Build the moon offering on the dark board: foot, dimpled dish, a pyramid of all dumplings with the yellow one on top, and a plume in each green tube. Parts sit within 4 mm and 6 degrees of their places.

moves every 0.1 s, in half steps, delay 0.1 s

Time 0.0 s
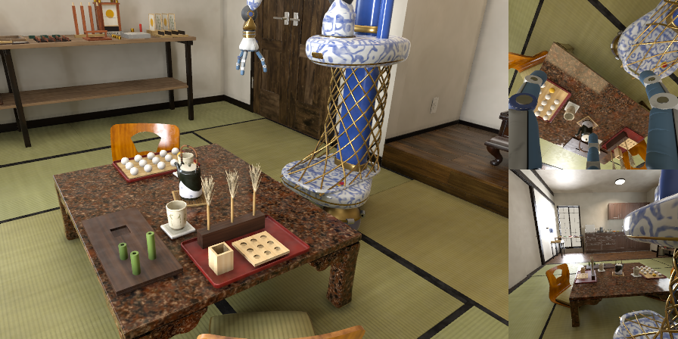C524 R489583732500600500564500424142t500418647i571541647m429541647e526448734

hold
B500501500
B500503498
B500506497
B499510495
B499513494
B499516492
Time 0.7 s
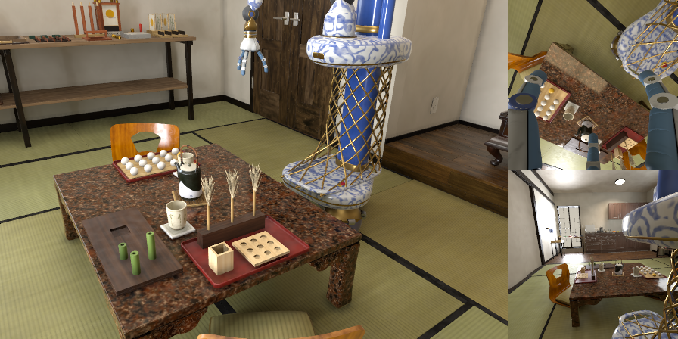C524 R492583731500600500564500423142t500418647i571541647m429541647e529448732

B499520491
B499523489
B499526488
B499528486
B499531485
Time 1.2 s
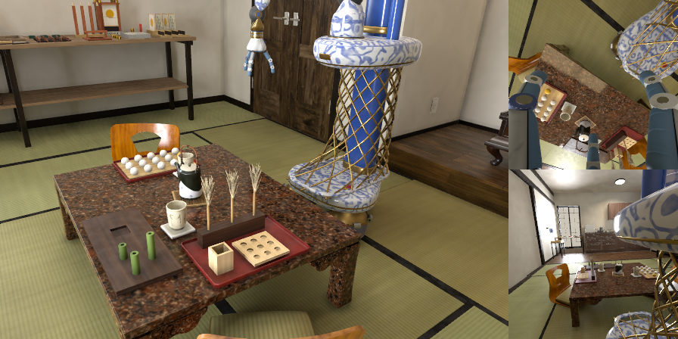C524 R501583726500600500560500420142t500418647i571541647m429541647e539448726

B499534484
B498537482
B498539481
B498542480
B499545479
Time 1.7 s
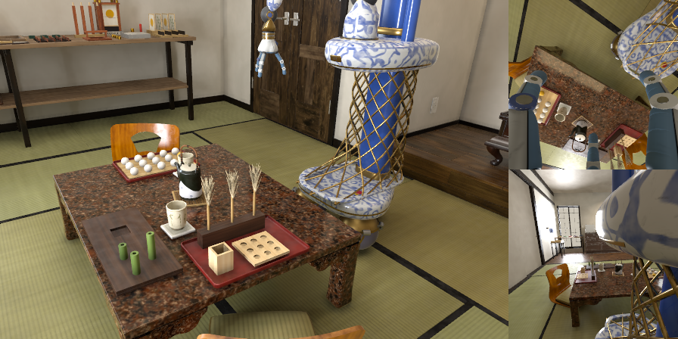C524 R515583718500600500555500416142t500418647i571541647m429541647e553448715

B499547478
B498550476
B498550476
B498553475
B498554474
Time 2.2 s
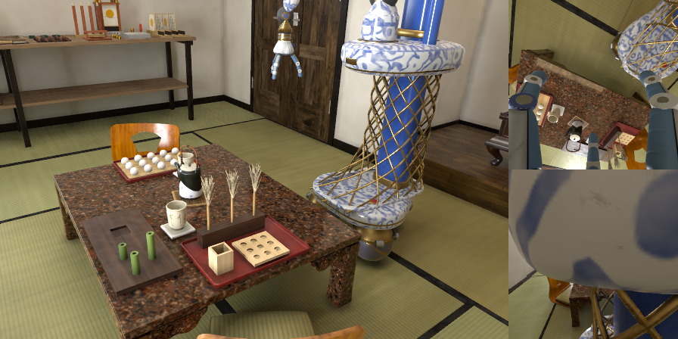C524 R533583705500600500547500412142t500418647i571541647m429541647e571448698

B498556473
B499558472
B499558472
B498559472
B498560471
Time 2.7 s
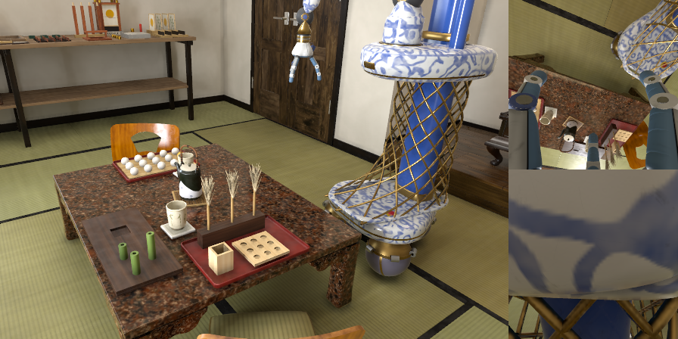C524 R552583688500600500538500408142t500418647i571541647m429541647e590448677

B498561471
B498562471
B498562471
B498562470
B498562470
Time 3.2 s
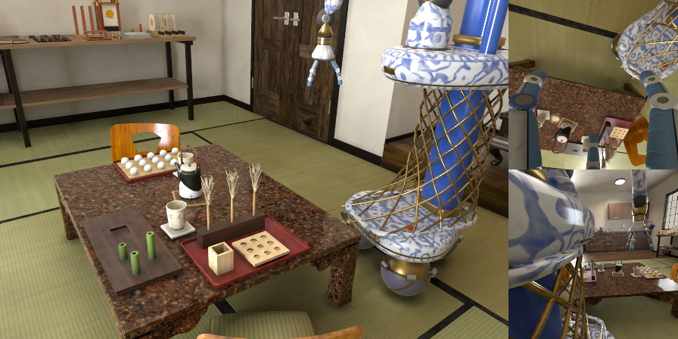C524 R569583670500600500529500404142t500418647i571541647m429541647e604448658

B498561470
B499561471
B499562471
B498561471
B498559471
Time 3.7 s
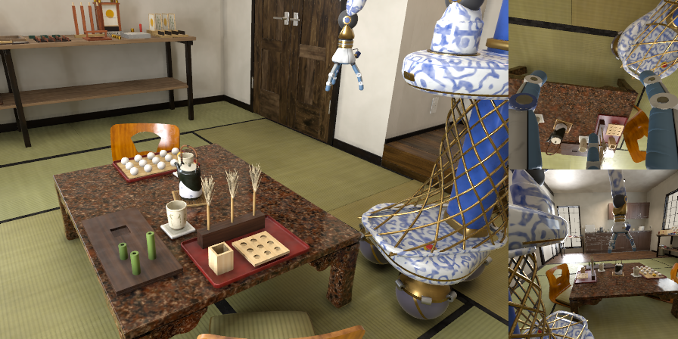C524 R586583648500600500518500402142t500418647i571541647m429541647e619448632

B498558472
B498558472
B498557473
B498555474
B499553475
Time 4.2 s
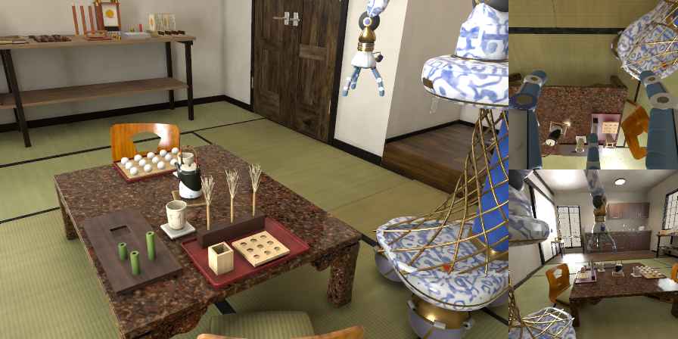C524 R601583623500600500506500400142t500418647i571541647m429541647e633448601

B499552475
B498550476
B498548477
B498545478
B498543479
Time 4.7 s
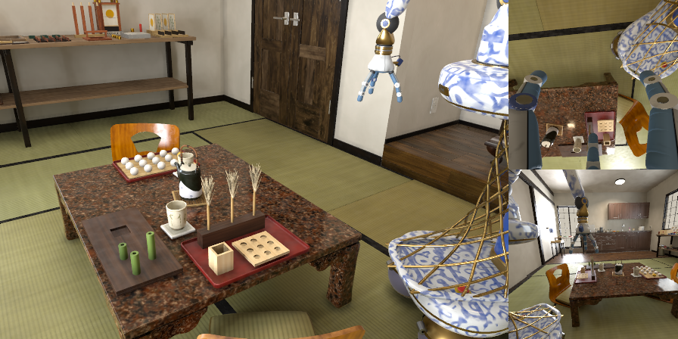C524 R610583603500600500497500400142t500418647i571541647m429541647e640447578

B498541481
B499538482
B499535483
B499533484
B499530486
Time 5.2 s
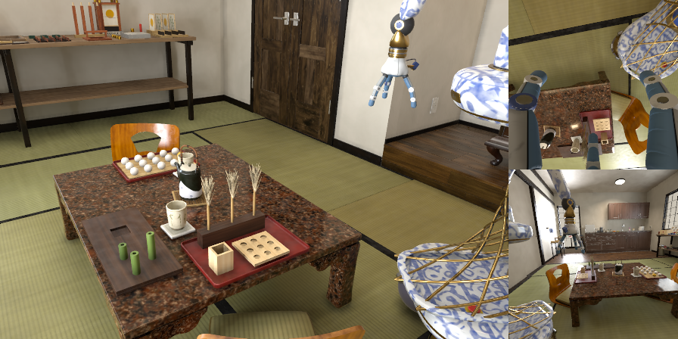C524 R616583587500600500490500401142t500418647i571541647m429541647e644448560

B499526488
B499523489
B499521490
B499518491
B499514493
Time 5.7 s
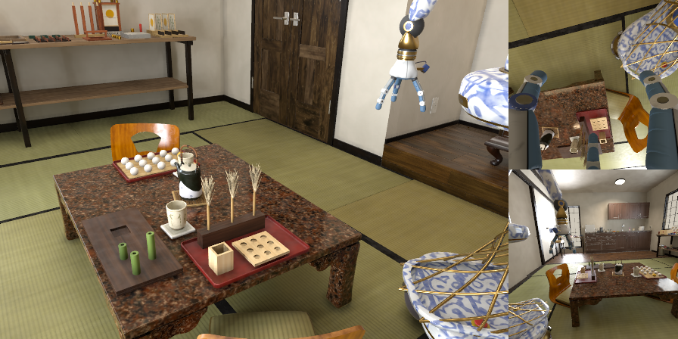C524 R619583576500600500486500401142t500418647i571541647m429541647e646447550

B499511495
B499508496
B500505498
hold
B500502498
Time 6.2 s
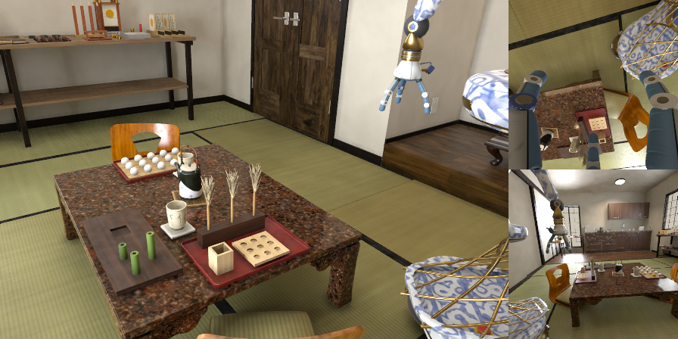C524 R620583572500600500484500401142t500418647i571541647m429541647e646447546

B499505496
B499509494
B500512493
B500515490
B499518488
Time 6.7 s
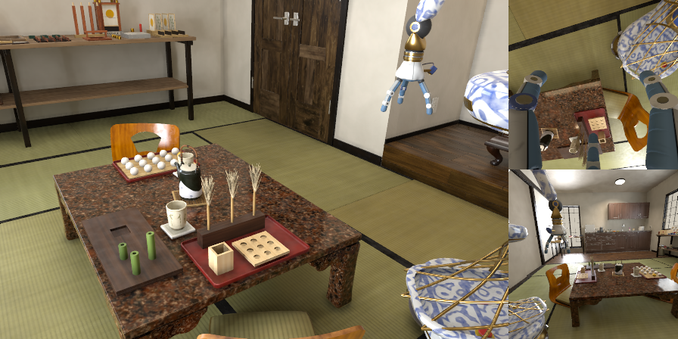C524 R622583569500600500482500402142t500418647i571541647m429541647e647448542

B499521486
B499524484
B499527481
B498530479
B498533478
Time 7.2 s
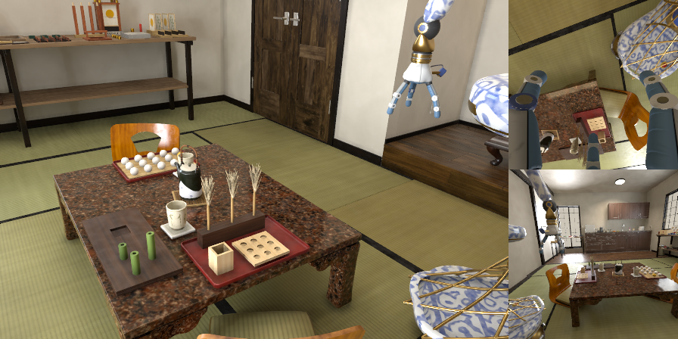C524 R626583560500600500476500403142t500418647i571541647m429541647e650448530

B499535476
B499538474
B499541472
B498543471
B498546469
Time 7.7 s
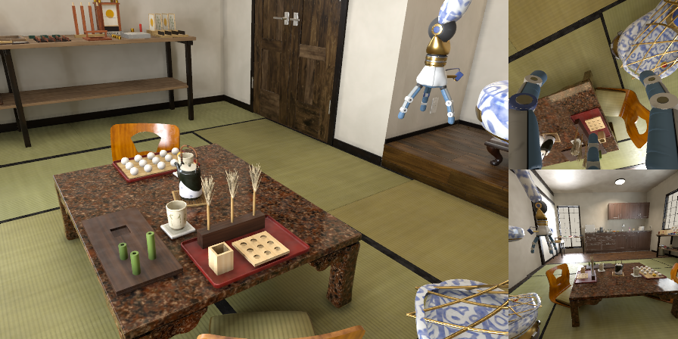C524 R631583544500600500467500406142t500418647i571541647m429541647e652448512

B499547468
B499550466
B499552465
B498554464
B498554463
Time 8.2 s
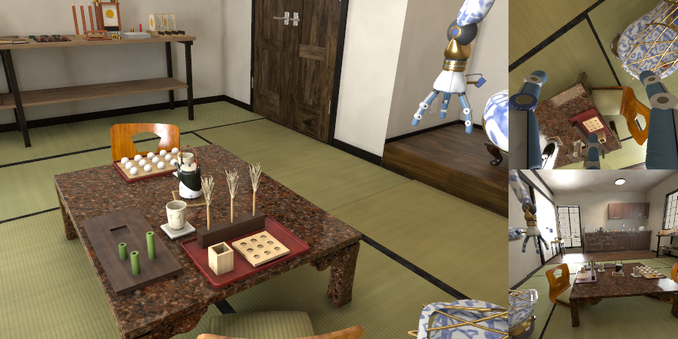C524 R635583523500600500455500411142t500418647i571541647m429541647e652448488

B499556462
B499557462
B499560460
B498560460
B498561459
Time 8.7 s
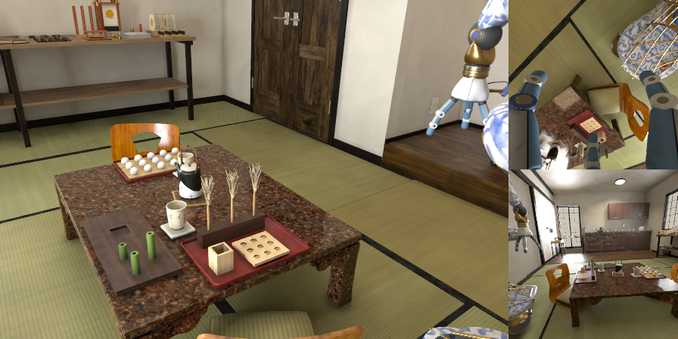C524 R637583498500600500442500418142t500418647i571541647m429541647e648447461

B499562458
B499561458
B499562458
B498561458
B498562458
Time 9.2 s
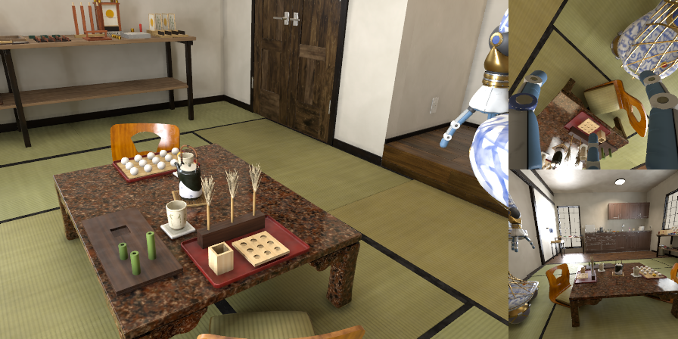C524 R635583472500600500430500428142t500418647i571541647m429541647e640448433

B499563458
B499562459
B499562458
B499561459
B499560459
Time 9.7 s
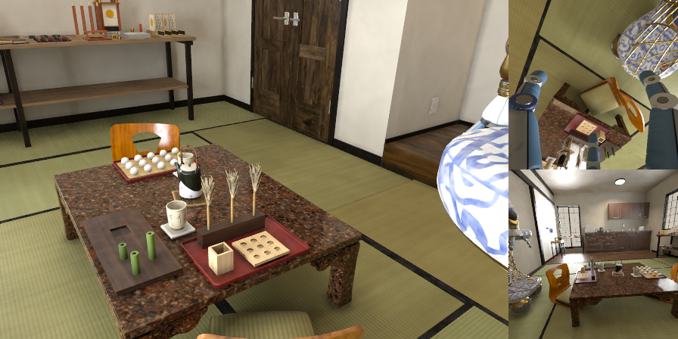C524 R628583446500600500420500440142t500418647i571541647m429541647e627448406

B498558461
B498558461
B499555462
B499554463
B498553464
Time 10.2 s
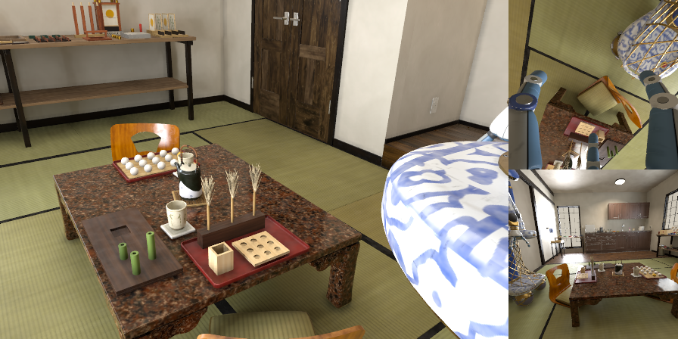C524 R618583423500600500412500453142t500418647i571541647m429541647e612447385

B498552465
B499550466
B499547469
B498545470
B498542471
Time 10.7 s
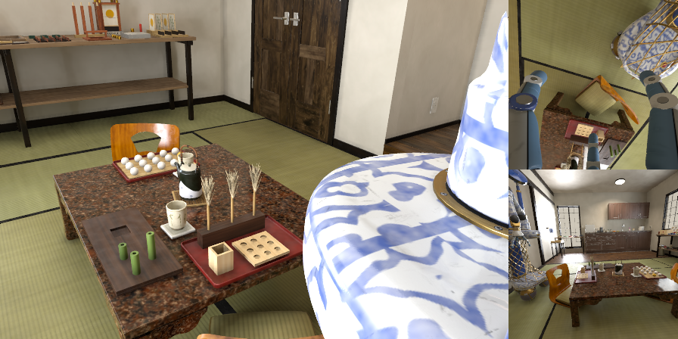C524 R607583404500600500407500464142t500418647i571541647m429541647e596448367

B499539473
B499538474
B499536476
B499533478
B499529480
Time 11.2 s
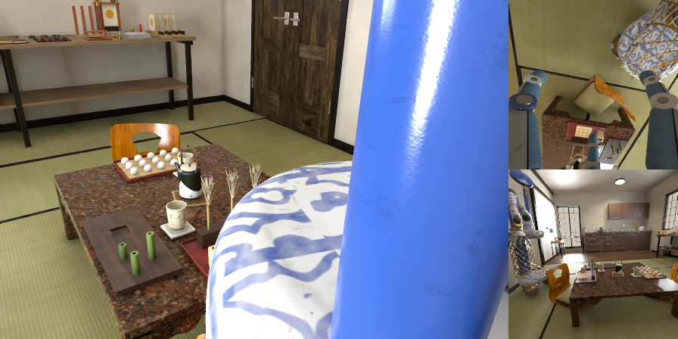C524 R597582391500600500403500474142t500418647i571541647m429541647e583447356

B498526482
B498524484
B499521486
B500518488
B500514491
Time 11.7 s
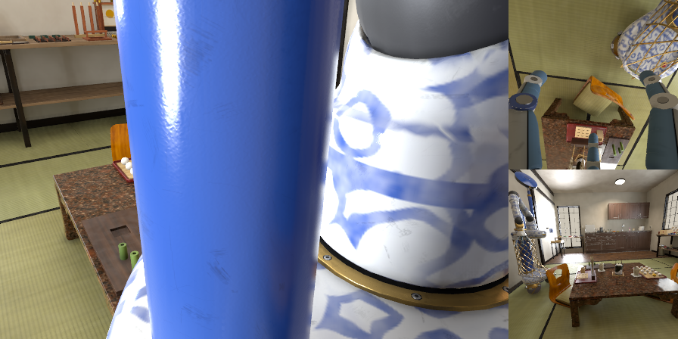C524 R590583383500600500402500480142t500418647i571541647m429541647e574447349

B499510493
B499507495
B500505497
B500503498
B502507493
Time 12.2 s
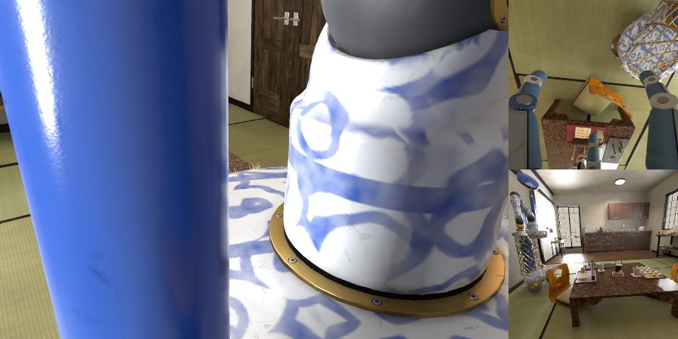C524 R588583381500600500402500482142t500418647i571541647m429541647e572447348

B505516485
B509527475
B512536467
B514544459
B517551453
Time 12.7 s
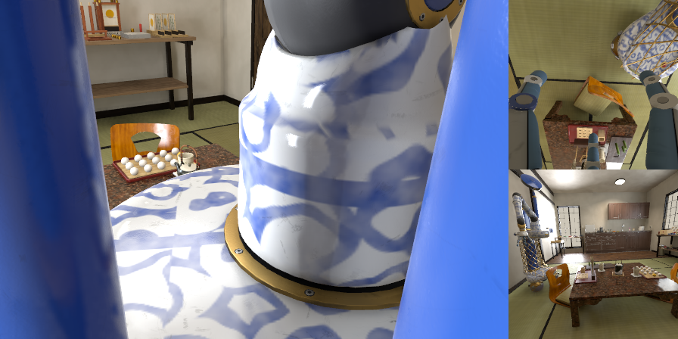C524 R581583377500600500400500491142t500418647i571541647m429541647e561448344

B519556448
B521561443
B522562441
B523564440
B521562442
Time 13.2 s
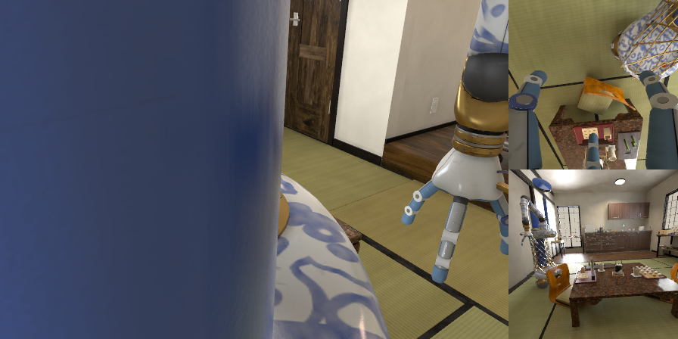C524 R564583369500600500401500511142t500418647i571541647m429541647e537448342

B520560444
B519555448
B517549455
B514542461
B511534469
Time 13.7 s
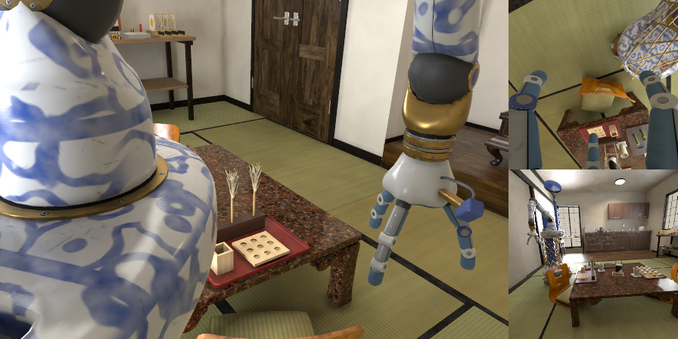C524 R547583365500600500405500530142t500418647i571541647m429541647e515448343

B507524478
B504513487
hold
hold
hold
